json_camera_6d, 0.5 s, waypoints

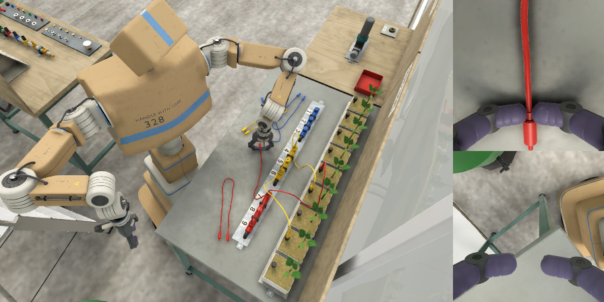R -315 287 1051, 5 57 82, -30 -77 56, 19, tips 0 -18 130, 0 18 130. L 161 -6 1453, 0 53 85, -100 1 -1, 3, tips 0 11 129, 0 -9 130. Base. Camera 2083, 0 -52 -85
{"right": {"position": [-0.315, 0.287, 1.051], "rotation": [-0.952, 0.274, -0.137, -0.303, -0.774, 0.556], "gripper": 0.019, "thumb": [0.000, -0.018, 0.130], "index": [0.000, 0.018, 0.130]}, "left": {"position": [0.161, -0.006, 1.453], "rotation": [0.017, 0.850, -0.526, -1.000, 0.013, -0.011], "gripper": 0.003, "thumb": [0.000, 0.011, 0.129], "index": [0.000, -0.009, 0.130]}, "base": [0.000, 0.000, 0.000]}

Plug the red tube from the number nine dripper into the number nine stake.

{"right": {"position": [-0.314, 0.286, 1.051], "rotation": [-0.952, 0.274, -0.137, -0.303, -0.774, 0.555], "gripper": 0.019, "thumb": [0.000, -0.018, 0.130], "index": [0.000, 0.017, 0.130]}, "left": {"position": [0.160, -0.007, 1.455], "rotation": [0.017, 0.852, -0.523, -1.000, 0.012, -0.012], "gripper": 0.000, "thumb": [0.000, -0.015, 0.109], "index": [0.000, 0.027, 0.095]}, "base": [0.000, 0.000, 0.000]}
